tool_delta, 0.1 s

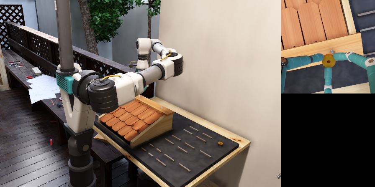R 23 557 1374, 0 100 0, 5 0 100, 21, tips 0 -16 200, 15 9 201, -14 8 201. Base. Camera 764, 1 39 92, 100 -3 0

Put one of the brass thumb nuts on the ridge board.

R511506513499500497485t500514496i479488492m521489492 B500500500
